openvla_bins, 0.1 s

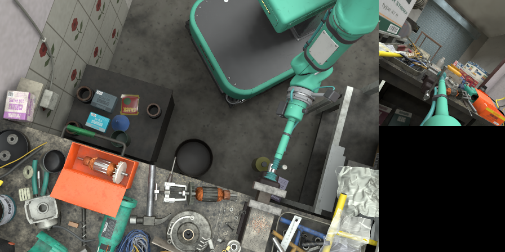R 197 130 899, -37 92 -11, -66 -34 -67, 40. Camera 1007, 0 -13 -99

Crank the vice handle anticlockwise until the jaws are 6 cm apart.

144 134 137 128 128 128 255
